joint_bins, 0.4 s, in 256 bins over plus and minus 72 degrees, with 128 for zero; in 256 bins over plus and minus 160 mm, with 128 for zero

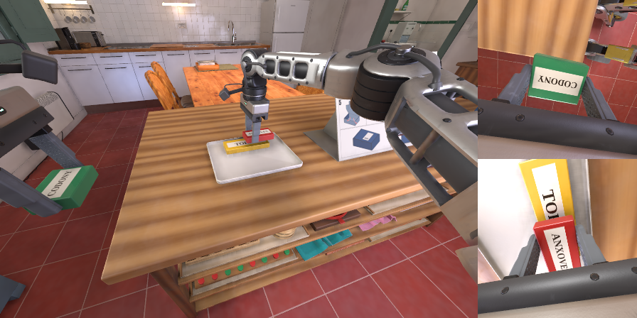R joints 104 20 -108 51 -71 88 -65, 591 -183 50, -1 0 -100, 100 6 -1, 50. L joints 124 58 -97 118 -59 90 -28, 350 183 152, 0 -20 -98, -100 0 0, 68. Torso joints 266. Base. Head -14 38. Camera 124 -21 331, 76 -19 -62, -24 -97 0

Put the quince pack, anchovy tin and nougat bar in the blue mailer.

126 128 128 128 127 126 128 154 128 128 128 128 128 128 128 148 128 128 128 128 128 128
